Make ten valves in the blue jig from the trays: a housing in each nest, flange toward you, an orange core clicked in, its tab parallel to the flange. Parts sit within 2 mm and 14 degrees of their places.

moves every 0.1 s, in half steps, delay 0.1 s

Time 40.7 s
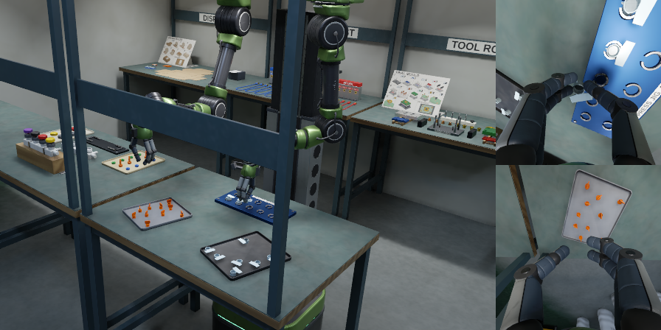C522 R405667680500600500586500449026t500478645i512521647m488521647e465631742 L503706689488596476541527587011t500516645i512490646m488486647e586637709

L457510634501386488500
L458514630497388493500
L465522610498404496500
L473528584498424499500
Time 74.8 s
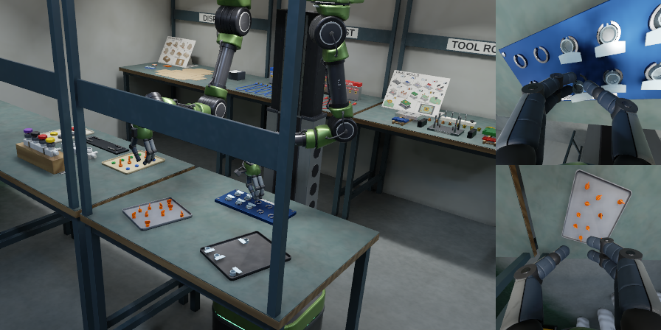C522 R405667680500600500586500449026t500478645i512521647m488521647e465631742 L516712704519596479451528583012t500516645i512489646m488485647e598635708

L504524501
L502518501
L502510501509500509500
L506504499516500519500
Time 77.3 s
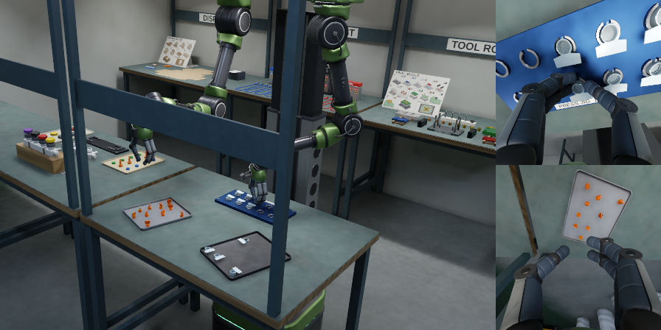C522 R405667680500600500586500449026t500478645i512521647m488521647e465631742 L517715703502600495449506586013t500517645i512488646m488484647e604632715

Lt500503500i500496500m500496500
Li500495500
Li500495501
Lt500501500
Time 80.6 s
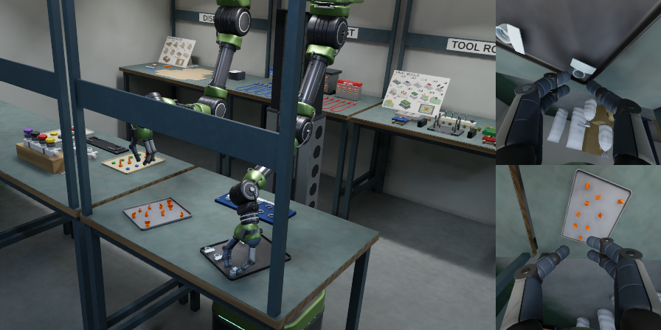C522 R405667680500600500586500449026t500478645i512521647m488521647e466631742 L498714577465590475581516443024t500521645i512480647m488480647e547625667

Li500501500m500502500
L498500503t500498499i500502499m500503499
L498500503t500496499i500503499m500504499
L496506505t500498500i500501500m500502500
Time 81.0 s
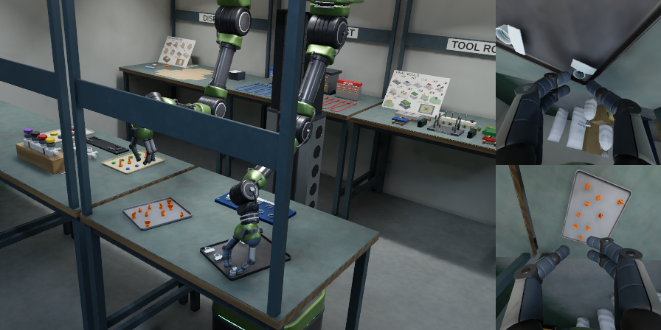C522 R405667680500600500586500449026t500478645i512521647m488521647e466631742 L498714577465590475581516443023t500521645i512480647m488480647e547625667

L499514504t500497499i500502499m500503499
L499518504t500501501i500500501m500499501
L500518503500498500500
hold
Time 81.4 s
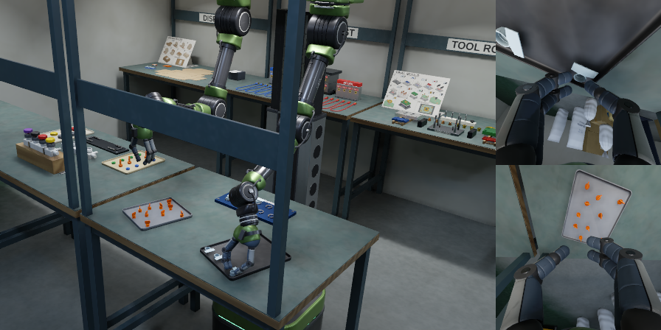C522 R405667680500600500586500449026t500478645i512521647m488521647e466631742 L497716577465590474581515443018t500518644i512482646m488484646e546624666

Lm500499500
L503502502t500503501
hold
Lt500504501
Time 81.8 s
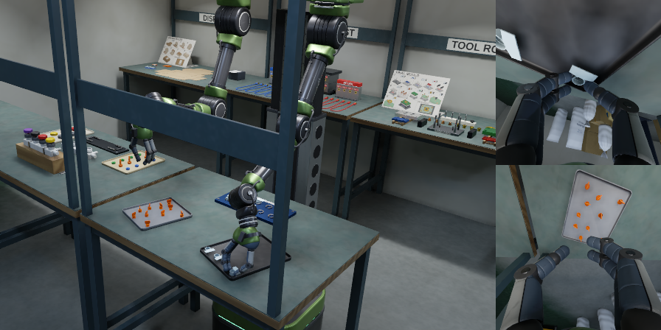C522 R405667680500600500586500449026t500478645i512521647m488521647e466631742 L497718577465590474581515444018t500517645i512482647m488482647e545624665

hold
L502490501t500505502
L503472500
L503464500t500505501
L503470502t500501500
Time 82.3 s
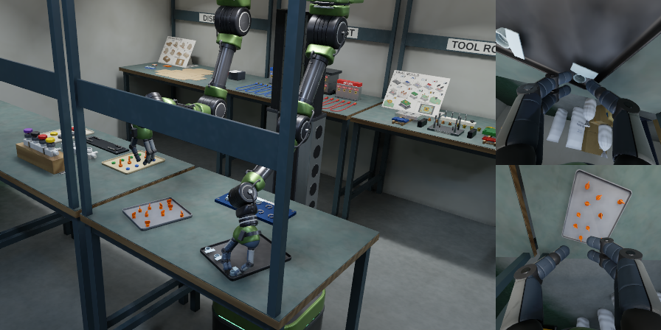C522 R405667680500600500586500449026t500478645i512521647m488521647e466631742 L497717577465590474581515444021t500520646i512482647m488482647e546624666

Lt500499499
Lt500498499
hold
Lt500498500
L500498500501500498500t500502500i500497500m500497500
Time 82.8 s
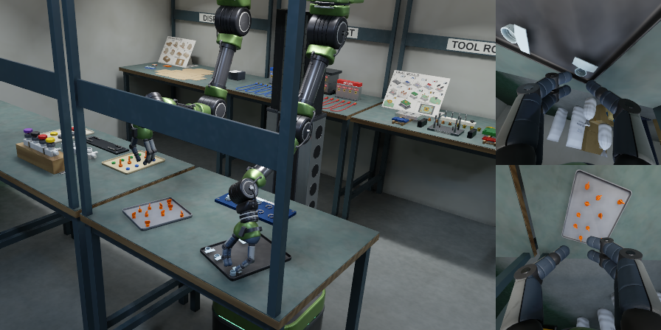C522 R405667680500600500586500449026t500478645i512521647m488521647e466631742 L498713577465590474581515444022t500520645i512482647m488482647e547626668

L498502499510500490500t500502500
L497504498518498479500
L497502498517498480500
hold
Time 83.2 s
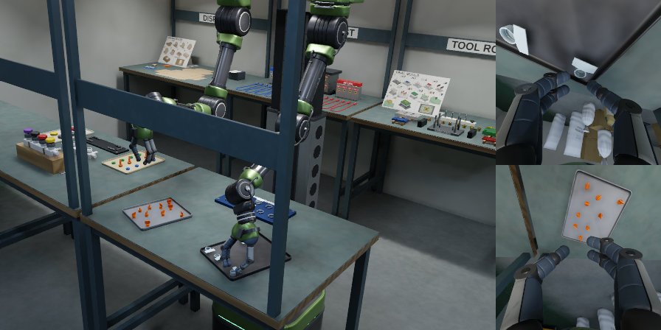C522 R405667680500600500586500449026t500478645i512521647m488521647e466631742 L497714577471594479582513445026t500522645i512479647m488479647e544623664

hold
hold
hold
hold
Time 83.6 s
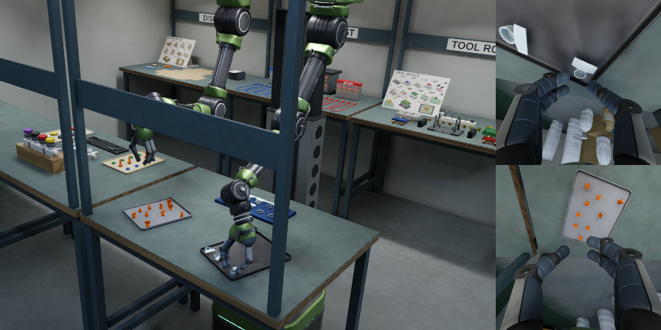C522 R405667680500600500586500449026t500478645i512521647m488521647e466631742 L497714577475595482583512446026t500522645i512479647m488479647e541619660

hold
L495498511505502504500
L489496519513504507500
L485496524516508509500
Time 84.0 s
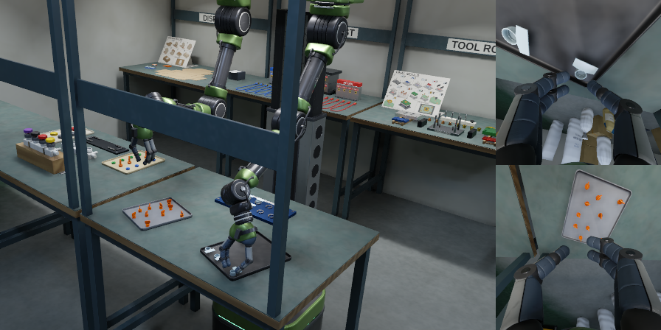C522 R405667680500600500586500449026t500478645i512521647m488521647e466631742 L497714577474595483583513446026t500522645i512479647m488479647e541619660

L485494524515508511500
L490502520511506508500
L495508514
L498510506
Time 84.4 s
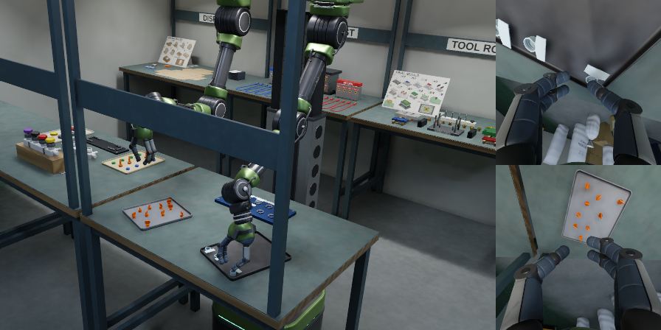C522 R405667680500600500586500449026t500478645i512521647m488521647e466631742 L494714581469595492580521444026t500522645i512479647m488479647e542620660

L500510503
hold
hold
L504500505
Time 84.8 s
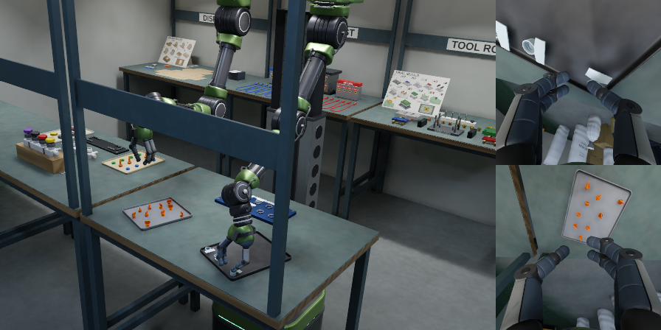C522 R405667680500600500586500449026t500478645i512521647m488521647e466631742 L494716581468595493579523444026t500522645i512479647m488479647e541618659

L506498509
L508498513
L510498517
L510500517
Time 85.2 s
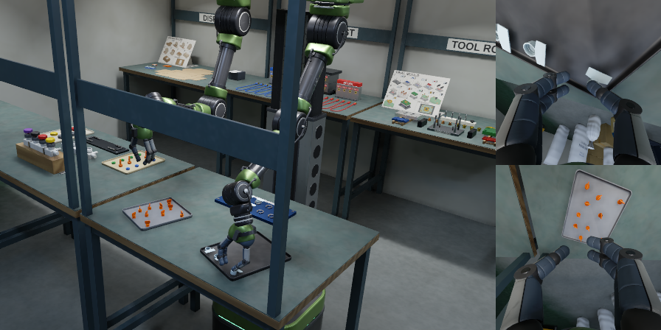C522 R405667680500600500586500449026t500478645i512521647m488521647e466631742 L494716582468595493579523444025t500521645i512479647m488479647e542619660

L508500516t500501501
L506498512t500502501
L504494505
L502488504
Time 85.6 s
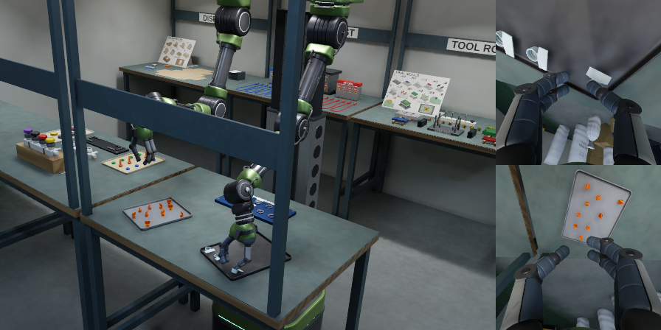C522 R405667680500600500586500449026t500478645i512521647m488521647e466631742 L495716584468594493579522444026t500522646i512479647m488479647e544622663

L503482500
L506484495495498496500
L514490488490496493500t500499500
L518496486484494491500
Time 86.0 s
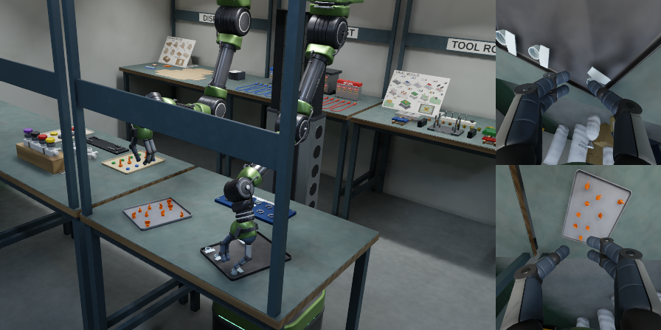C522 R405667680500600500586500449026t500478645i512521647m488521647e466631742 L496714584469595492580521444027t500523646i512479647m488479647e544623664

L519498484483492490500
L514498488
L507498493
hold
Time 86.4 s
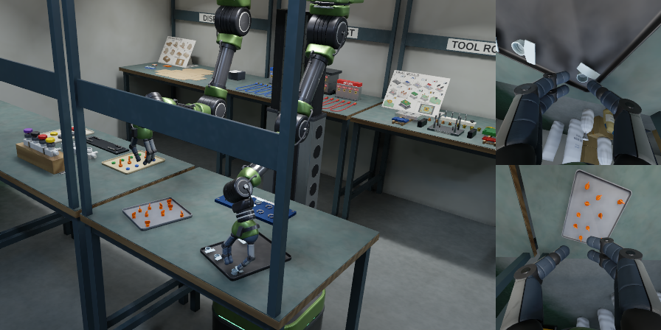C522 R405667680500600500586500449026t500478645i512521647m488521647e466631742 L499714581474595483583513445026t500522646i512479647m488479647e544623665

hold
hold
L501498498500510500500t500497499i500502499m500502499
L500500497500520500500t500494498i500504499m500504499
L499502494500528500500t500497499i500502499m500502499
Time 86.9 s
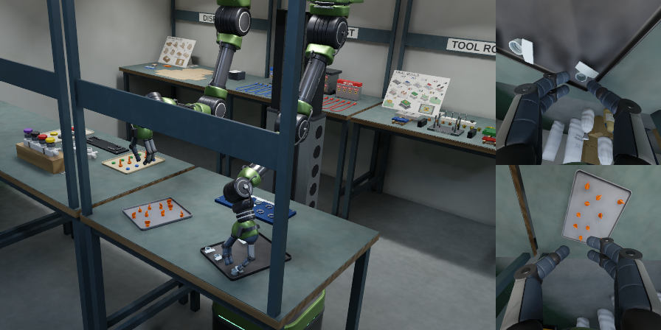C522 R405667680500600500586500449026t500478645i512521647m488521647e466631742 L499714580474595483582512443024t500521646i512480646m488480646e544623665

L497504493500528500500t500496499i500503500m500503500
L498510496500520500500t500502501i500499501m500499501
L500516500t500498500i500501500m500501500
L500520503t500502501i500500501m500500501
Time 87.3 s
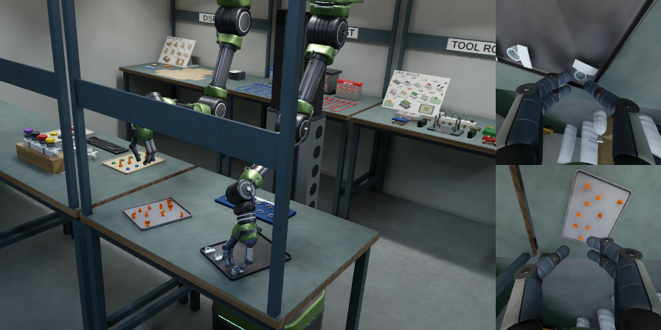C522 R405667680500600500586500449026t500478645i512521647m488521647e466631742 L498715579472595487573512432019t500518645i512482647m488482646e545623663

L502518501
hold
hold
Li500500499
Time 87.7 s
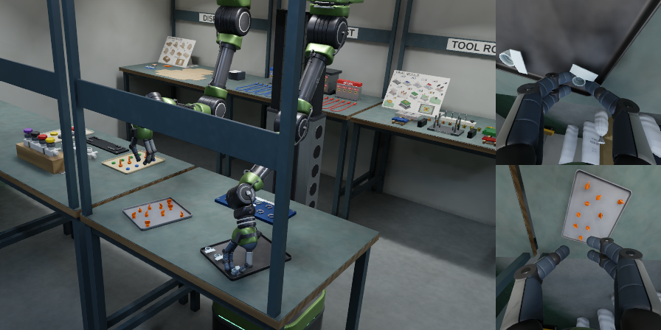C522 R405667680500600500586500449026t500478645i512521647m488521647e466631742 L498718579472595488572512432020t500519645i512482647m488482647e543621661

Lm500500499
Lt500501500
hold
Lt500495500i500504500m500505500
Lt500496500m500504500
Lt500496500m500504500
Lt500499500i500501500m500500499
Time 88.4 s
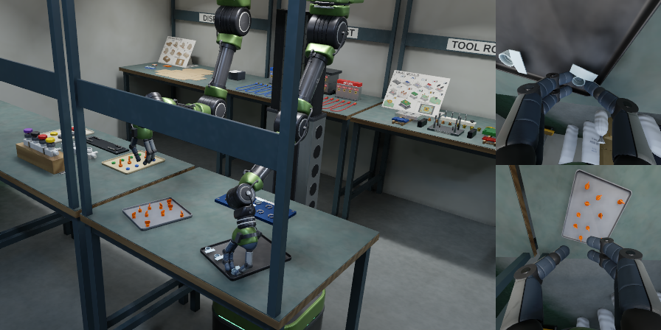C522 R405667680500600500586500449026t500478645i512521647m488521647e466631742 L498718579472595487572512432015t500517646i512484646m488485646e543621661

Lt500496498i500503499m500502499
hold
L500492503i500504499m500502500
L500476503t500497499
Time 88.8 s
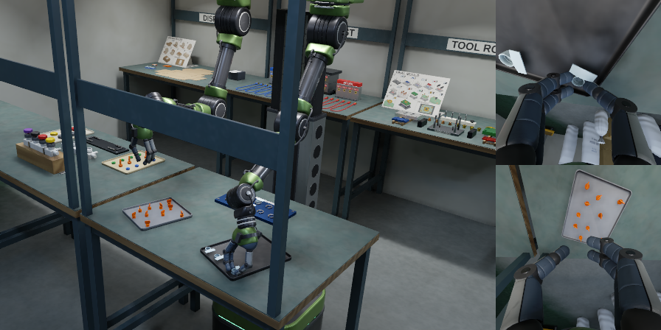C522 R405667680500600500586500449026t500478645i512521647m488521647e466631742 L498718579472595488572512432014t500516645i512484647m488486646e543621661

L503460512t500498500
L510446534502496501500
L516446571503494502500
L523454611506490505500
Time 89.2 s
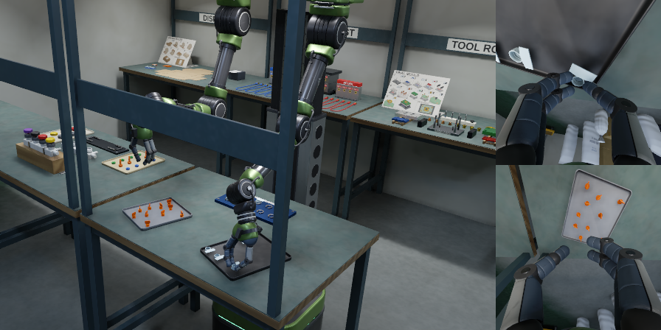C522 R405667680500600500586500449026t500478645i512521647m488521647e466631742 L499713580472595488573512432013t500515645i512484647m488488646e546624666

L529468640508488506500
L533482655508486506500
L535492659508486506500
L535498659510486507500t500497499i500505498
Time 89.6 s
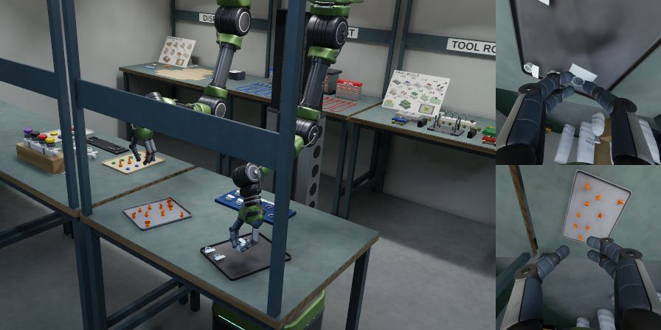C522 R405667680500600500586500449026t500478645i512521647m488521647e466631742 L503707600470595489576516438013t500515645i512484647m488488646e557634685

L535500659510486507500t500496499m500501500
L535500659510486507500
L535500659510486507500
L535498659510486507500t500497499
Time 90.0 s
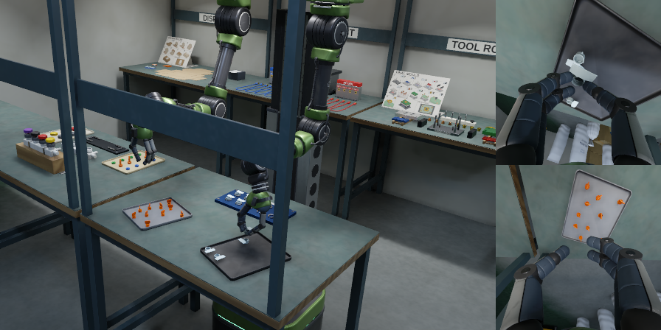C522 R405667680500600500586500449026t500478645i512521647m488521647e465631742 L509707627468594491581522445012t500515645i512484647m488488646e571638704

L534500658510484507500
L534500658509486509500
L536504657509486509500
L536508657509486509500
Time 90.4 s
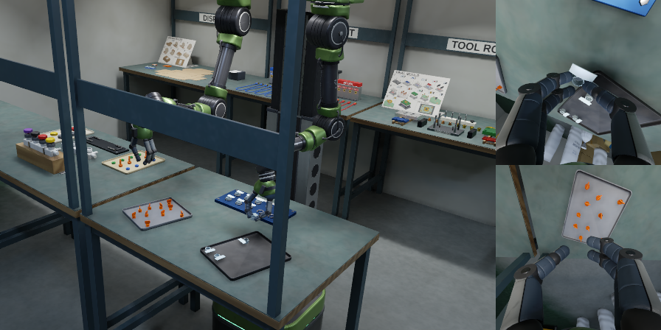C522 R405667680500600500586500449026t500478645i512521647m488521647e465631742 L514707653465593492584528454012t500515645i512484647m488489646e588636716

L533516642509486509500
L525524615508490506500
L518526577506492505500
L509518541
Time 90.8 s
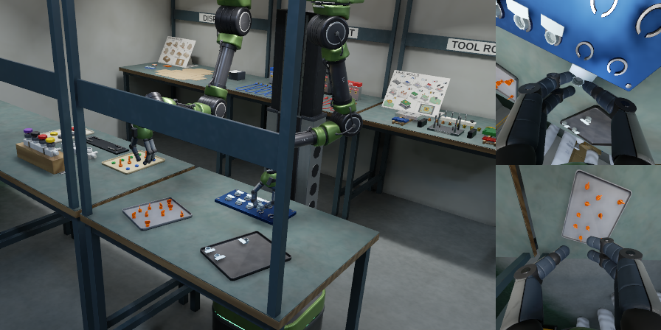C522 R405667680500600500586500449026t500478645i512521647m488521647e465631742 L520709677461592493586533461012t500515645i512484647m488489646e604632718

Lt500498499m500499500
hold
hold
hold
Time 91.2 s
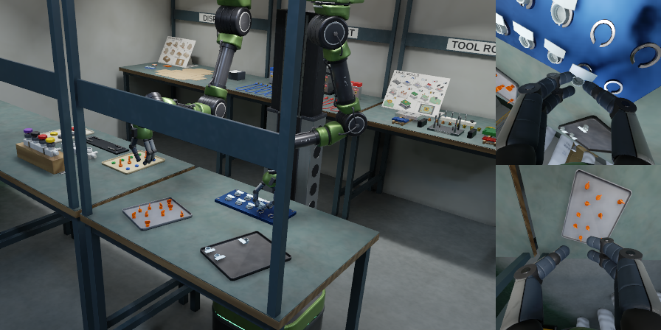C522 R405667680500600500586500449026t500478645i512521647m488521647e465631742 L521711682461592494586535464012t500515645i512484647m488488646e607631716

L503512502500496500500
L503522502502494501500
L504524501502494501500
L504518501500496500500
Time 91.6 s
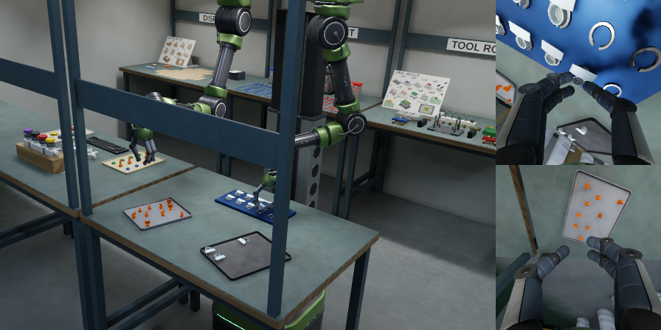C522 R405667680500600500586500449026t500478645i512521647m488521647e465631742 L521713682461592493587535466012t500515645i512484647m488488646e607631716

L502510501493498493500
L498506506484500481500
L494502508477500474500
L491500509473500468500
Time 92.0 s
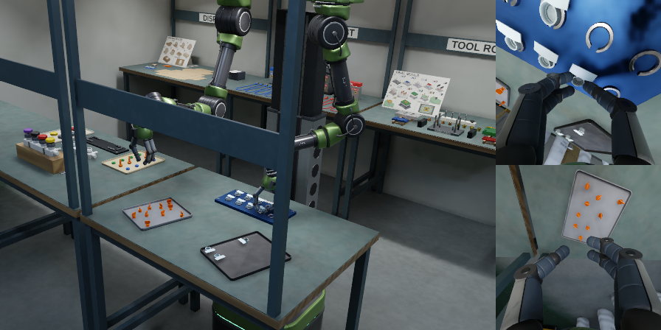C522 R405667680500600500586500449026t500478645i512521647m488521647e465631742 L521715682464593490589531466012t500515645i512484647m488488646e605632714

L494500505479500478500
hold
hold
hold
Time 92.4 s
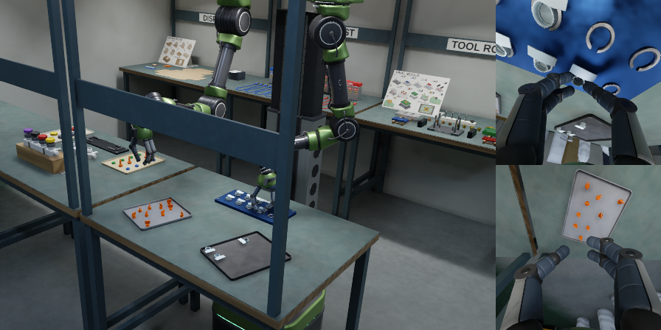C522 R405667680500600500586500449026t500478645i512521647m488521647e465631742 L520715683477595478592514463012t500515645i512484646m488488646e599634708

hold
hold
hold
Lt500498500i500504499
Lt500499500i500501500
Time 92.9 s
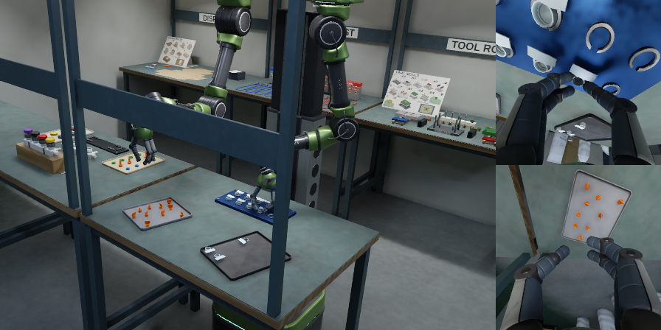C522 R405667680500600500586500449026t500478645i512521647m488521647e465631742 L520715683477595478592514463012t500515645i512484646m488488646e599634708

Lt500501500i500499500m500499500
Lt500502500i500498500m500497500
Lt500504500i500497500m500496500
Lt500505500i500496500m500495500
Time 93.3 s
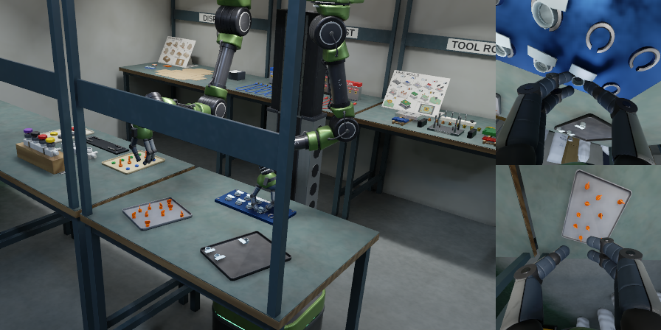C522 R405667680500600500586500449026t500478645i512521647m488521647e465631742 L520715683477595478592514463015t500516645i512482647m488487646e599634708

Li500497500
Lm500496501
Lm500497501
Lt500501500
hold
